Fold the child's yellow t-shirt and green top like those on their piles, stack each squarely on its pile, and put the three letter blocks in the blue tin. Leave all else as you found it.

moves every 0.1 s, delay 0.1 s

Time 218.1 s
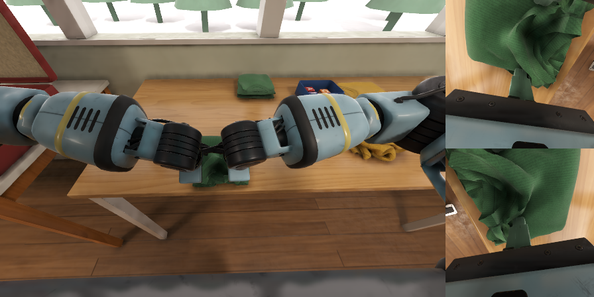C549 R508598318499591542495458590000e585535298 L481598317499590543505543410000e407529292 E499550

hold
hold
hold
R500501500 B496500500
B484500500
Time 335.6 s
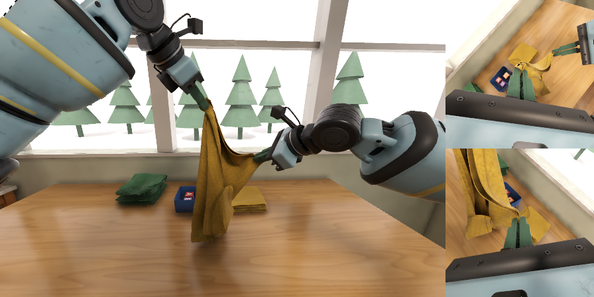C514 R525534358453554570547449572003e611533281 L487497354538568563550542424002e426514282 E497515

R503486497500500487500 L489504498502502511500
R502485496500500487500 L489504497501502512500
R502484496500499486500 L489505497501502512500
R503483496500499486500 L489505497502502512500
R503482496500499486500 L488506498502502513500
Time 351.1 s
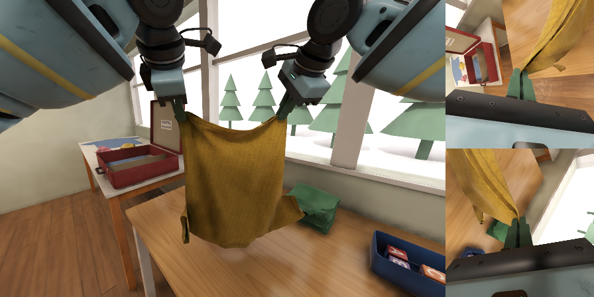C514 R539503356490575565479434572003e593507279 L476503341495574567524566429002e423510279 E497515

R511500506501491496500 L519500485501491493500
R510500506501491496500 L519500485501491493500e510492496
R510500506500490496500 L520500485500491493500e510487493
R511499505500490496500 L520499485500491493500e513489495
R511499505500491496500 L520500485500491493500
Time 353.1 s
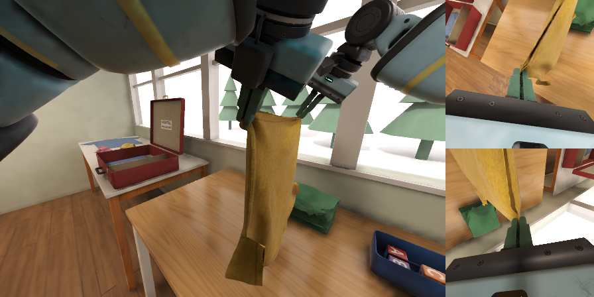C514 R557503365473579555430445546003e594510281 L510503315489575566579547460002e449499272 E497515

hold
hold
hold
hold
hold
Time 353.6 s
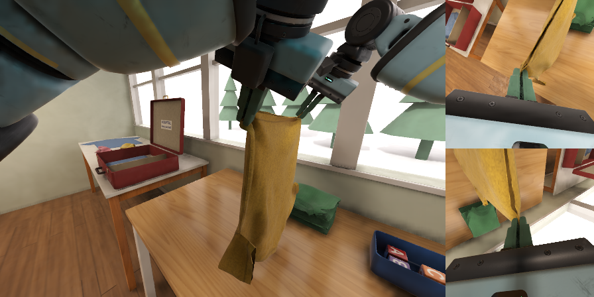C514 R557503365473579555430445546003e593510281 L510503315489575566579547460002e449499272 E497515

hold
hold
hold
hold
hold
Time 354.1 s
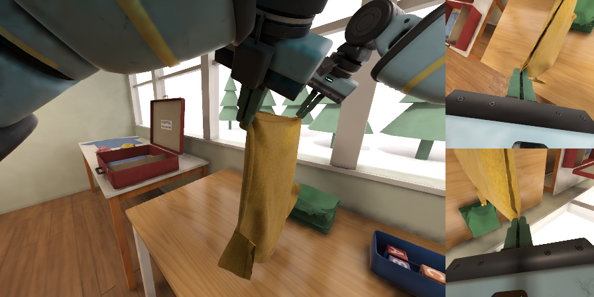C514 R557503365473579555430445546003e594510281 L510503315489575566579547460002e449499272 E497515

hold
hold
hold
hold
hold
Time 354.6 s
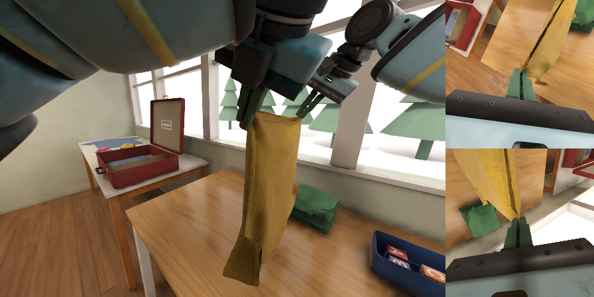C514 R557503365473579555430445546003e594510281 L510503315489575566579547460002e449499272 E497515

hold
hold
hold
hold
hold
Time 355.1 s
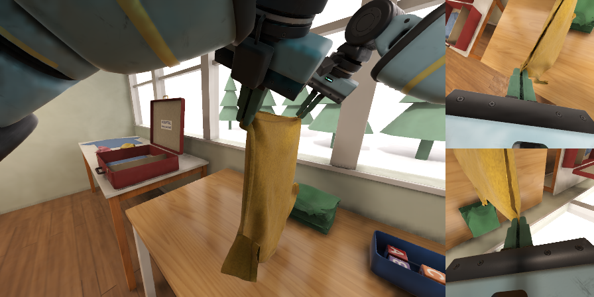C514 R557503365473579555430445546003e594510281 L510503315489575566579547460002e449499272 E497515

hold
hold
hold
hold
hold
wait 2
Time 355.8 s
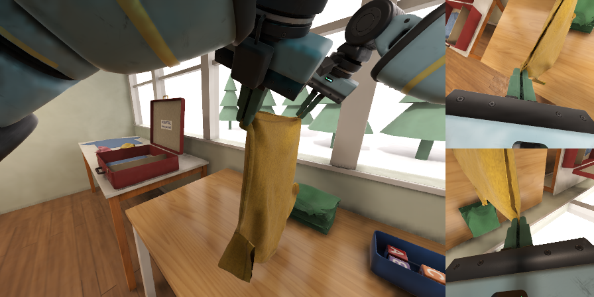C514 R557503365473579555430445546003e593510281 L510503315489575566579547460002e449499272 E497515

hold
hold
hold
hold
hold
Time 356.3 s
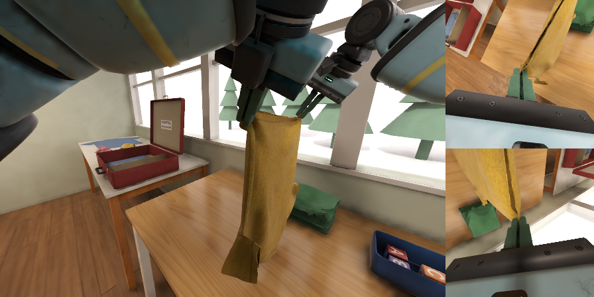C514 R557503365473579555430445546003e593510281 L510503315489575566579547460002e449499272 E497515

hold
hold
R498504501501500500500 L498504502499500500500
R496509503502499500500 L496509504498500500500
R495512506502499500500 L494512506498500500500
R494513508502500500500 L493513507498501499500
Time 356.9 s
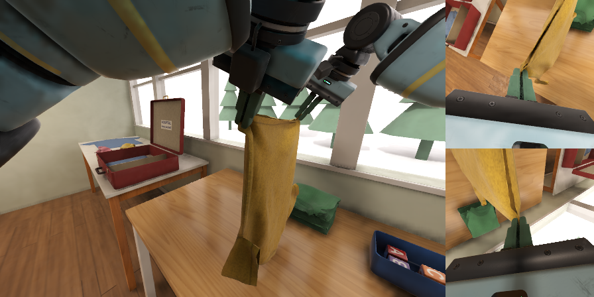C514 R555505366472578556430444544003e595513281 L509506317489576564578546459002e447501274 E497515

R493514508502500500500 L492514508497501499500
R491515508503499500500e505507502 L491514508497501500500e488504504
R489517510503499500500 L490516510497500500500e485500501
R488518511503499500500 L488517511497501500500e485504504
R486520514504499500500 L485520514496501500500e484511508
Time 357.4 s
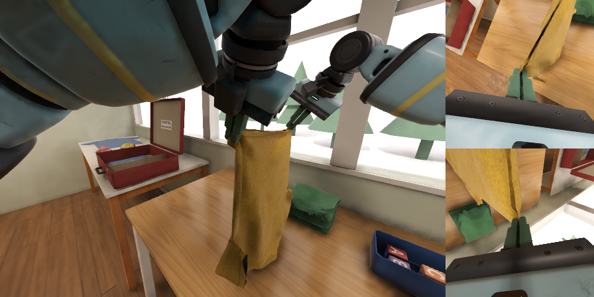C514 R551514371472575559430442541003e597517283 L504514322490579561578544456002e439504277 E497515

R484522516505499500500 L483523516495501500500
R482523517505499500500 L483524517495502500500
R482524518505499500500 L482524518495502500500
R482523517504499500500 L481523517495501500500
R482523516503499500500 L483522516495501500500e484509503
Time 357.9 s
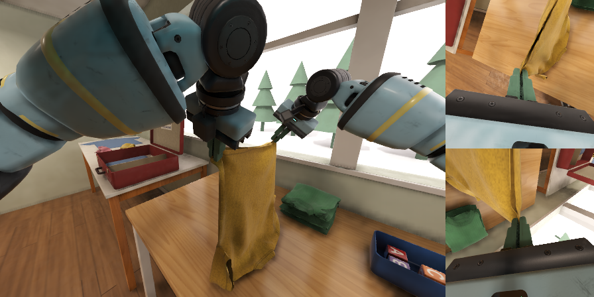C514 R541527380471570565429439534003e595525287 L494526331492584553576540449002e430514282 E497515

R484522516503500499500 L484522515495501500500e485504500
R485521515503500499500 L484521514495501500500e487506501
R485521514502499500500 L485521514495501500500
R486521514502499500500 L485521514495501500500
R486522514 L485521514495501500500
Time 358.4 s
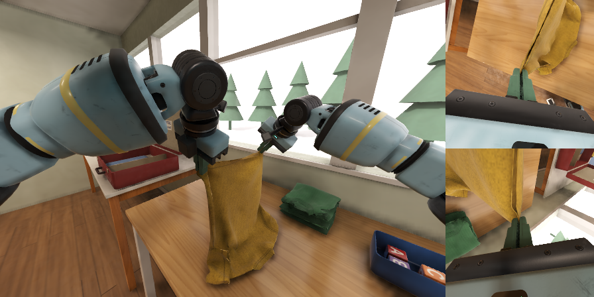C514 R533537387470568567428438531003e590529291 L486537338492588546576535445002e425517283 E497515

R485520514502500500500 L485520514495501499500
R486520514 L486520514495501499500
R486520513502500499500 L486521513494501500500
R486521513 L486521513494501500500
R486520513 L486520513495501500500
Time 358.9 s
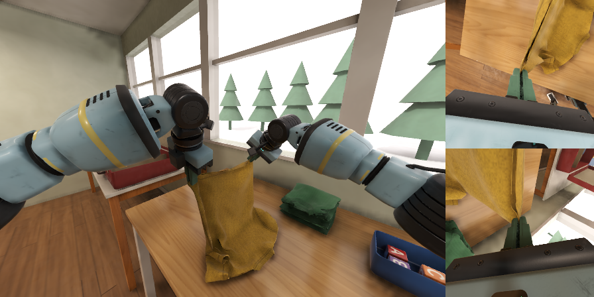C514 R524550396471566569427437529003e580536295 L477550346494593536574528440002e421525285 E497515

R486520513501500500500 L486520513495501500500
R488518512 L487518512495501500500
R493512507e489502502 L493512507e500506502
Le500498500
L500499499
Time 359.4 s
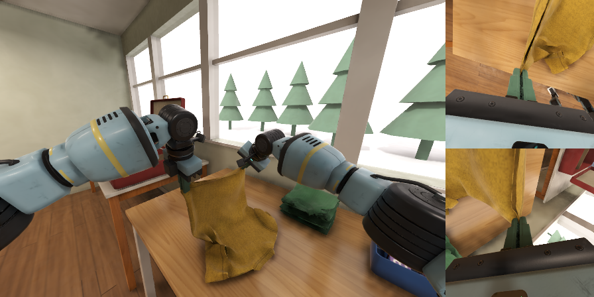C514 R519559401471565570427437528003e572539297 L472559352494596529574523436002e420529286 E497515

R501499500
hold
hold
hold
hold
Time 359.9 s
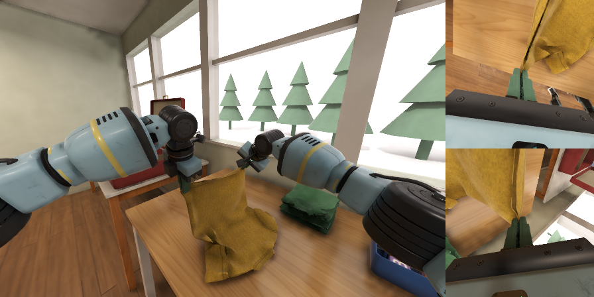C514 R519559401471565570428437528003e572539297 L472558352494596529574524437002e420529286 E497515

hold
hold
R500500500
hold
hold
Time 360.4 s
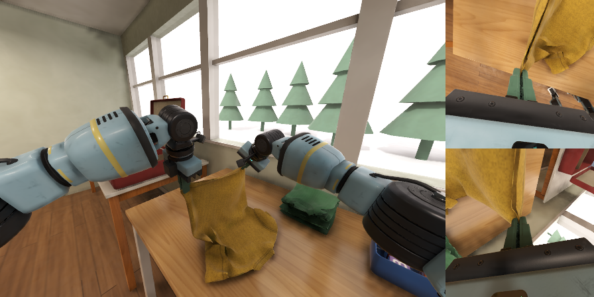C514 R519559401471565570428437528003e572539297 L472558352494596529574524437002e420529286 E497515

hold
hold
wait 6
L501500499
R500500499 B501501500
R501500498500499500500 L501500498 B502502499
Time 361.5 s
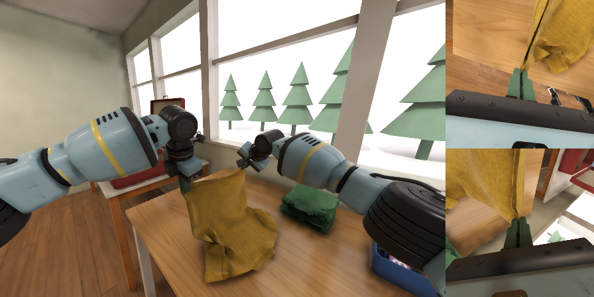C514 R519558401471565570428437528003e572539297 L472558352494596529574524437002e420529286 E497515

B502502499
R500500498 L501500498 B502502499
R501500497 L502500497 B503503499
R502499497 L502500496 B503503499
R502500497 L502500496499499500500 B504504498
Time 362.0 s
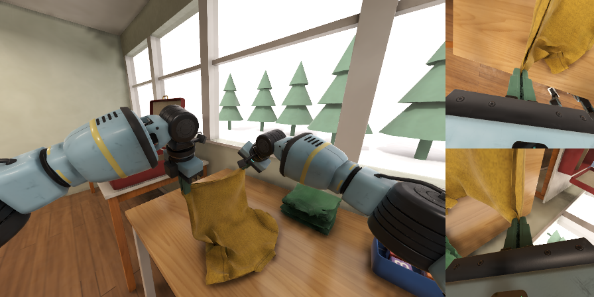C514 R519558400470565570427437528003e575539297 L473558350494595529574524437002e420529286 E497515

R502500496 L503500495 B504504498
R502500496500499500500 L503500495 B505505498
R502500495 L503500495 B505505498
R502501495 L503500495 B506506498
R503501495 L504500493 B506506498
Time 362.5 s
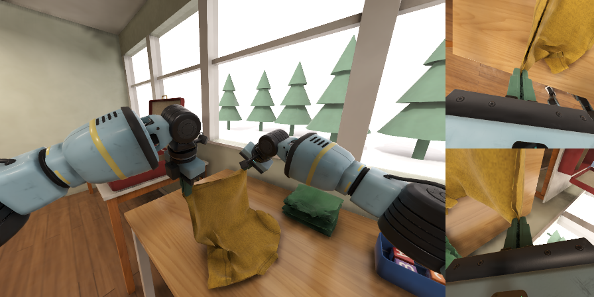C514 R521558398470565570427437527003e579539296 L474558348494596528574523437002e420529286 E497515

R503500494500499500500 L504500493500499500500 B507506497
R503500493 L504500493 B507507497
R504500494 L505500493 B507507497
R503500494 L504500492 B508508497
R503500492500499500500 L505500491500499499500 B508508497
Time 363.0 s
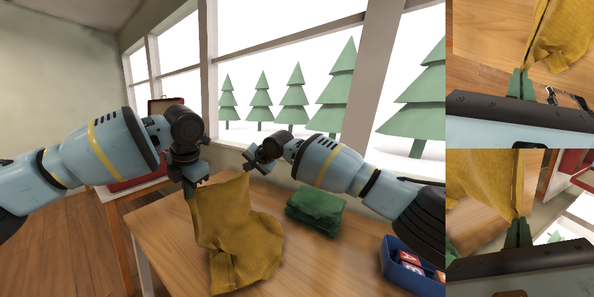C514 R522558394469565569427437527003e584540295 L476558344493596528575524438002e420529286 E497515

R504500493 L505500492 B508508497
R504500492500499500500 L505500491500499500500 B509509497
R505500492500499500500 L506500490 B510509496
R504500492500499500500 L505500491499499500500 B510509496
R504500492500499500500 L506500491499499500500 B510510496
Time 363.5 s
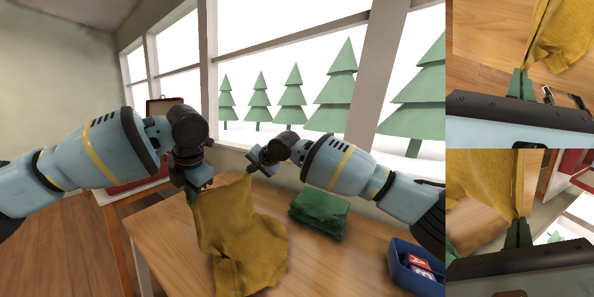C514 R525558389468565569427437525003e591540293 L480558338493596528576523439002e419529286 E497515

R505500491500499500500 L507500490 B510510496
R505500490 L506500489500499500500 B510510496
R506500491500499500500 L507500489 B510511496
R505500491 L508500489 B511511496
R504500490500499500500 L507500489500499500500 B511511495
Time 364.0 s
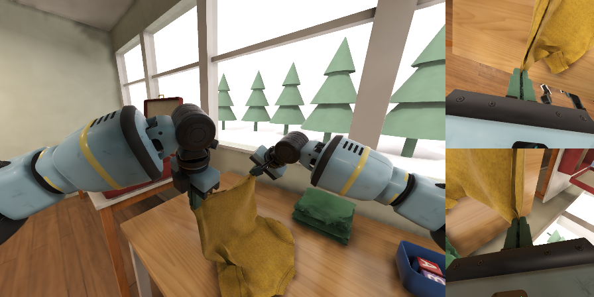C514 R528558384467565569426437524003e597541291 L483558332493596528577523440002e420528286 E497515

R505501490500498500500 L507500489e502495499 B512511495
R507500490 L508500488500499500500 B512511496
R506500490e511497495 L508500488 B512512496
R505500490499499500500 L507500488499499500500 B512512495
R505499489 L507500488 B512512495
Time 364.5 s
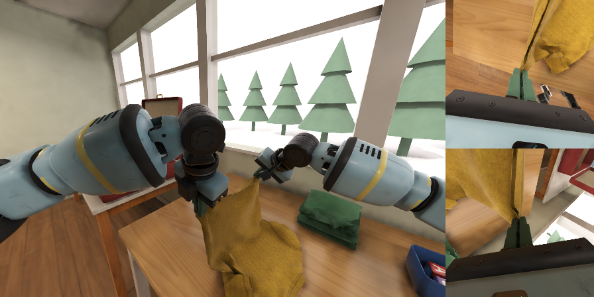C514 R531559379465565568426437523003e603541288 L487559326492596528578524442002e422527286 E497515

R506501489500499500500 L508501488500499500500 B512512495
R507500490500499500500 L509500488 B512512495
R506500490500498500500 L509499488500499500500 B512512495
R506500490 L508500488 B512512495
R506500490500499500500 L508500488500499500500 B512512495
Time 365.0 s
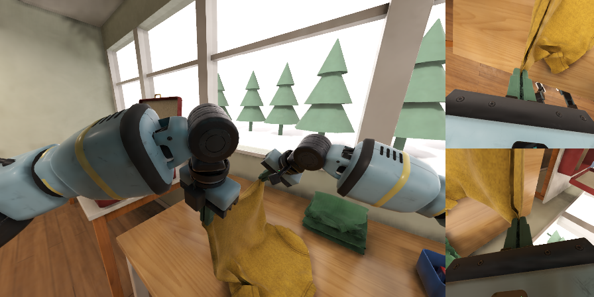C514 R534559374464565567425437521003e608541285 L492559320491596528579524443002e424527286 E497515

R507500490500499500500 L508500488 B513512496
R507500489 L509500488499499499500 B513512496
R507501489500499500500 L509500489 B512512495
R506501490 L509500488500499500500 B512512495
R506500490500499500500 L508499488 B512512495
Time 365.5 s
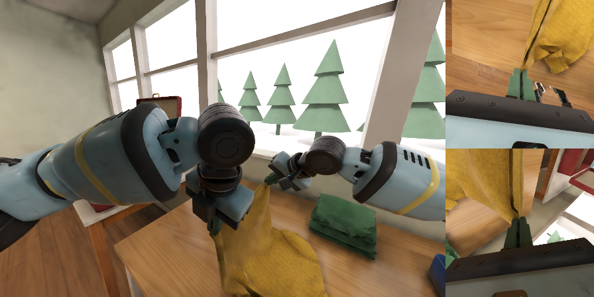C514 R538559368463565567425437520003e614542281 L496559314491596527580523444002e427526286 E497515

R506500490 L508500489500499500500 B512512495
R507500490499499500500 L508500489 B512512495
R506500490500498500500 L509500488500499500500 B512512495
R506500490 L509500489 B512512496
R506500490500499500500 L508500489500499500500 B512511496
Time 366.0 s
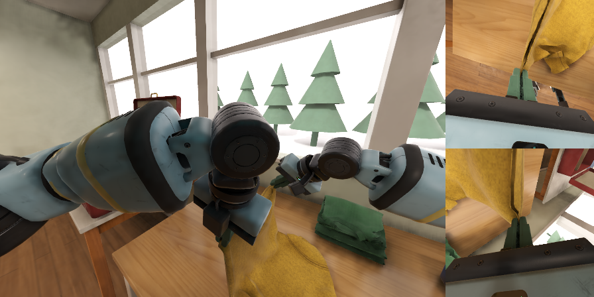C514 R542559362461565566425437518003e620543276 L501559307491596528581524446002e432525287 E497515

R506500491e508497492 L508500489e503499499 B512511495
R507500491500499500500 L509500489500499500500e507495498 B511511495
R507499491 L508500490 B511511496
R506499491500499500500 L508499490500499500500 B511510496
R506501491 L507500490 B510510496
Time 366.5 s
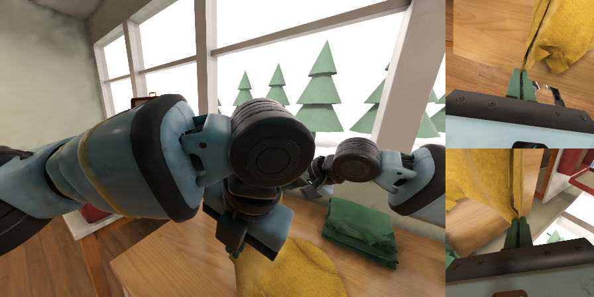C514 R545558357461565565424437517003e624542272 L506558301490596528582524448002e436522286 E497515

R506501492500499500500 L508500491499499500500 B510510496
R505500491500499500500 L507500490 B510510496
R505500492500499500500 L507500491500499500500 B510510496
R505500493 L507500492 B509509496
R505500493500499500500 L507500492 B509509497
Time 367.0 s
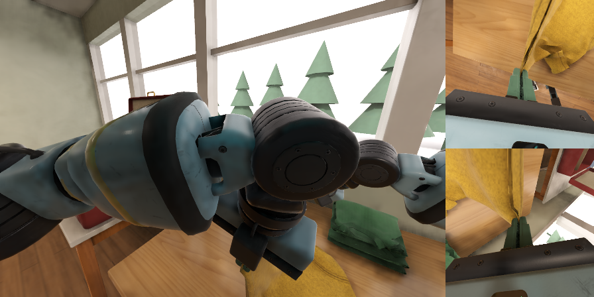C514 R548558352460565565424437516003e628543268 L510558296489596527583524449002e440521286 E497515

R505500493 L507500492500499500500 B509509497
R505500493500499500500 L506500492 B508508497
R504500494 L505500493 B508507497
R505500494500499500500 L506500493 B508507497
R505500494 L506500494500499499500 B507507497
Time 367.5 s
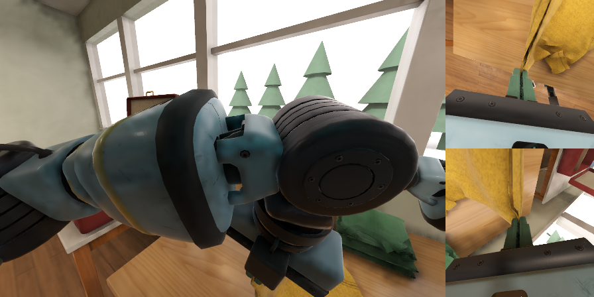C514 R551558349459565564424437515003e630543265 L513558291489596527583524450002e443521285 E497515

R503500495 L505500494 B506507497
R503500495500499500500 L505500494 B506506497
R504500495 L504500495 B506506498
R504500496 L504500496 B505505498
R502500496 L504500495500499500500 B505505498
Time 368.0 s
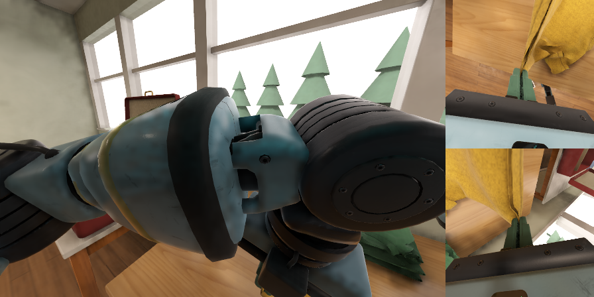C514 R553558346458565563424437514003e632544262 L515558289490596527584523451002e446520285 E497515

R502500496 L504499495 B505505498
R503500497 L503500496 B504504499
R502500498500499500500 L502500498 B503503499
R502500497 L503500497 B503503499
L502500497 B503503499
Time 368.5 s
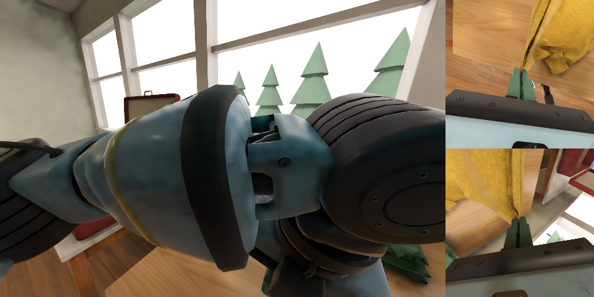C514 R554558344458565563424437513003e633544260 L517558287489596527584523452002e448520284 E497515

R501500498 L501500498
L501500499 B501501499
B501501499
L501500499
R500500500
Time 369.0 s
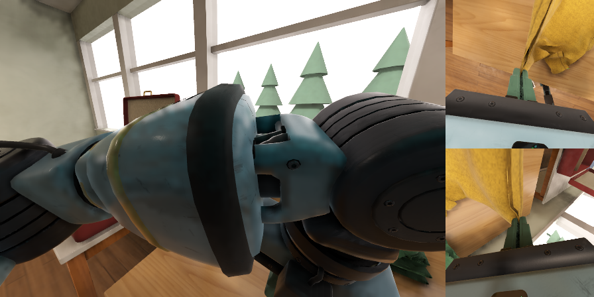C514 R554558344458565563423437513003e634544260 L518558286489596527584523452002e449520284 E497515

hold
hold
hold
hold
hold
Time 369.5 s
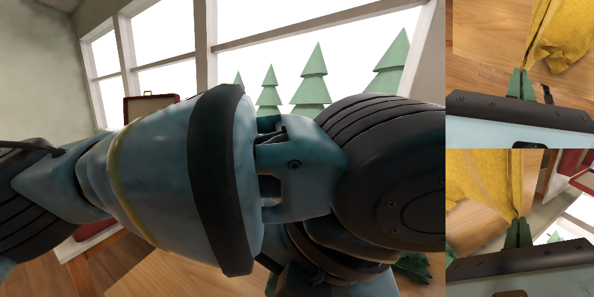C514 R554558344458565563423437513003e634544259 L518558286489596527584523451002e449520284 E497515

E500502
E499516
E497545
E495577
E494601
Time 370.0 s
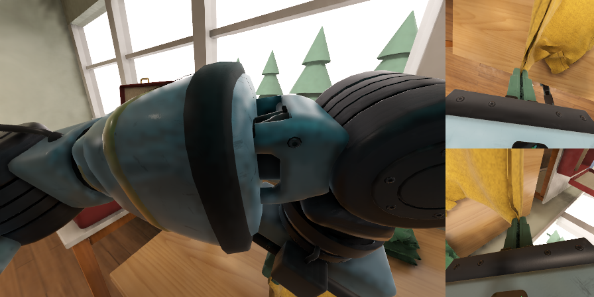C523 R554555345457565563423437513003e634541261 L517555287489596527585523452002e448516285 E497524

E494607
E495593
E496563
hold
hold
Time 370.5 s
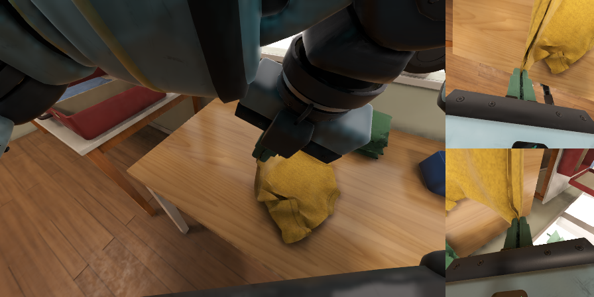C549 R551546350456565562423437511003e633532269 L516546292488596527586523454002e447507288 E495549

hold
hold
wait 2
R492509505496502497500 L492509505498500499500e488497500
R485518510491504495500 L485518510496501498500e476494499
R480522512490504494500 L480521512495501498500e473496499
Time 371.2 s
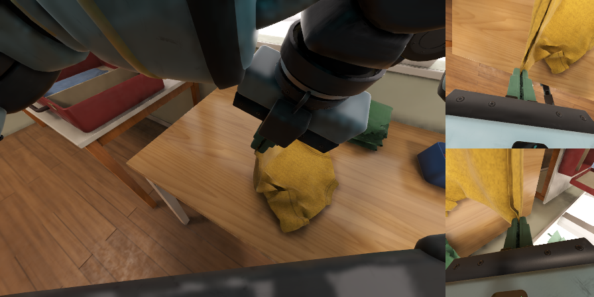C549 R548548352458569560422440515003e628531275 L513548293489596525586522454002e441506288 E495550

R481521512491504494500 L481520511495501498500e475505502
R483521511492504493500 L482520511495501497500
R483521511492504493500 L482521511495501497500
R482522511492504494500 L481522511495501497500
R482521511493504494500 L482522511495500496500
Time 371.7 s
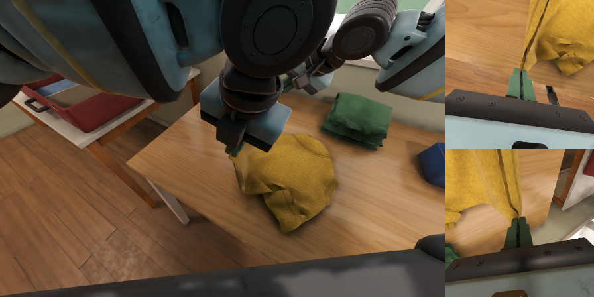C549 R538560358472582549417453530003e615530288 L503560299494599516586513450002e428513290 E495550

R482521510495503493500 L482522511494500495500
R482522511495502493500 L481523511494501495500
R482523511495503494500 L481523511493501495500
R481524511495503494500 L481523511493500494500
R481523511495502494500e468501514 L481523511493500494500
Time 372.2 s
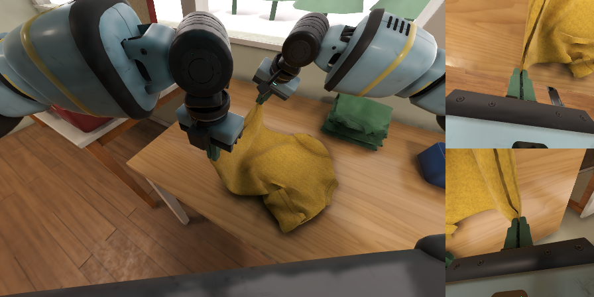C549 R529571364483589542414466539003e602531296 L494571305502600505586501449002e417523291 E495550

R481522511496502494500 L481523510493500494500
R483521510496502494500 L482522510493500494500
R484522509496502494500 L484522509494500493500
R485521508496502495500 L485521509495500494500
R485519508496502495500 L485519508495500494500
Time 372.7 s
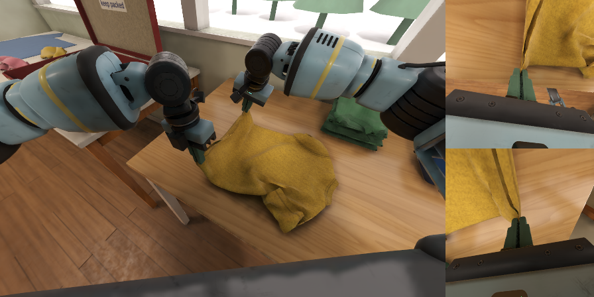C549 R519585370496594533413481545003e580534304 L484585311515598491585482450002e403538287 E495550

R486518508496502495500 L486518508496500494500
R486519508496502494500 L486519508497500494500
R487518508496502494500 L487519507497500494500
R488518507496502495500 L487518507497500494500
R488517507496502495500 L488517507497500494500
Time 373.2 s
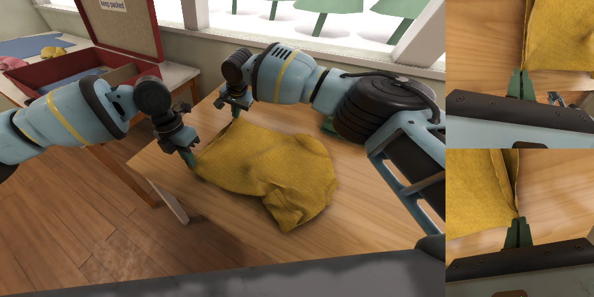C549 R511595374507597525413494550003e560539306 L476595315526595484582469451002e396547283 E495550

R489515506496501496500 L490515506497500495500
R494509503498500497500 L494509503499500497500
L498503501
R500500500
R500500500
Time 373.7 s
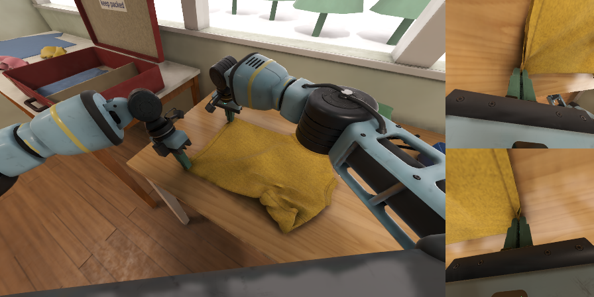C549 R508600376513597521414500551003e549542304 L472600317532593481580463452002e393551281 E495550

hold
hold
hold
R500500500500501500510 L500500500500500500510
R500500500500500500505 L500500500499500500505
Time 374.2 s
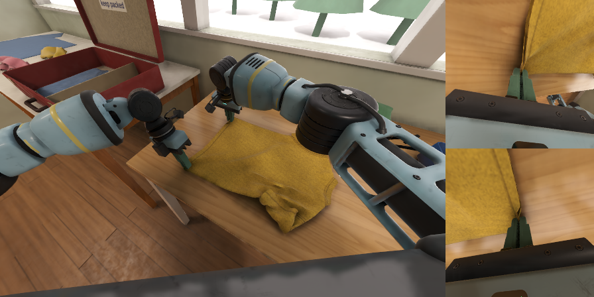C549 R508600376513597521414500551011e549542304 L472600317532593481580463452004e393551281 E495550

L500500500499500500508
R500500500500500500505
R500500500
hold
R500500500500500500506 L501500500500500500506
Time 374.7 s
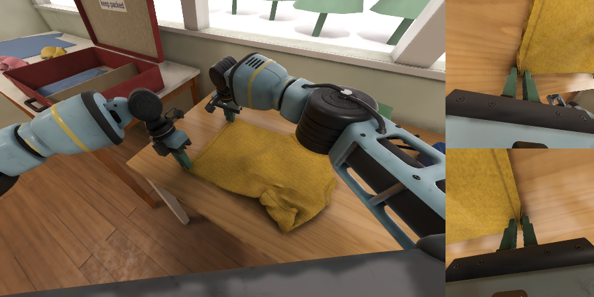C549 R508600376513597521414500551012e549542304 L472600317532593480580463453012e394551281 E495550

hold
L500500500
R499500500500500501500 L499500500
R498500501500500502500 L498500501
R496501503501500504500 L496500503
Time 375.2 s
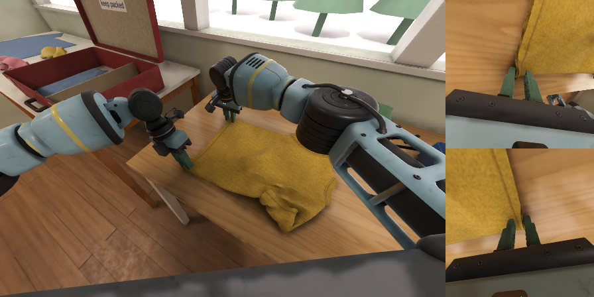C549 R507600376512597521414499551018e549542304 L472600317532593480580463453018e394551281 E495550

R494501504502499506503 L493500504500500500503
R492501505502499508500 L491500505
R491500505502499509500 L490500506
R492500505502499509500 L490500506
R492500505502499509500 L490501505
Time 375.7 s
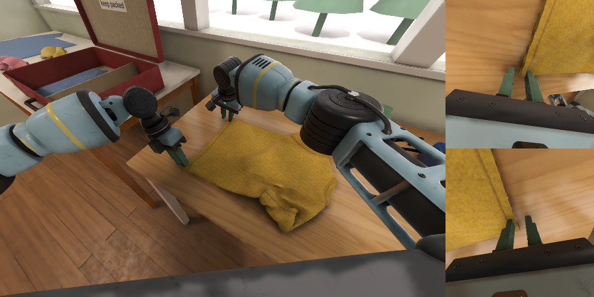C549 R503600379497597524414485550021e553543305 L468600320532593480580463453021e392551280 E495550

R493500504502499508500 L491501504
R495500503501500506503 L492500504
R497498501501500503500 L494498503501500500503
R499496500501500501500 L495496501502501500500
R501490499501502501500e506491502 L495491500504502501500
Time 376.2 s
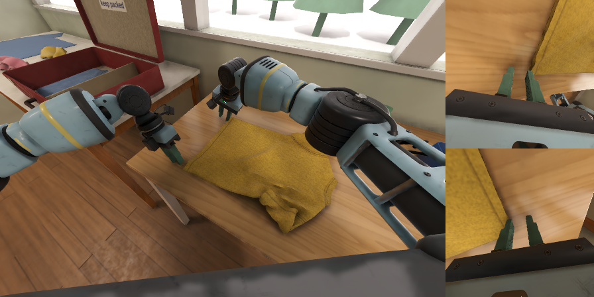C549 R501600380488596527416476548024e556544305 L464600322532593481579463452024e390550279 E495550

R503485497501503500500 L495487500505503502500
R504480496501503500500 L495483500506504503500
R504479495500504500504 L495481500507506504504
R505476495500505500500 L495479500507506504500
R505476493500504499505 L495480499507506503500e496484498
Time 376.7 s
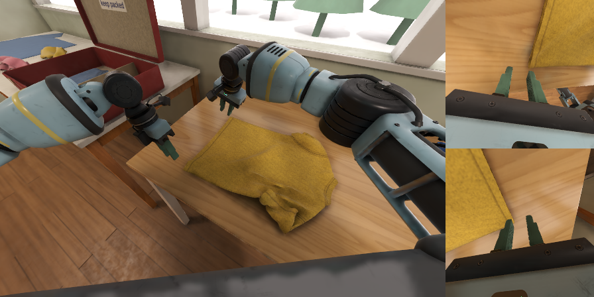C549 R503589378490595529420475554028e562538306 L461590322525596490577474441028e388545278 E495550

R506477493500505499500 L495481498506507503500
R506480493500505500500 L494482497505507504500
R507483492500505500500 L494484497503506503500
R508485490499506500500 L494486497503506502503
R509486488498506500500 L494488496502507503500
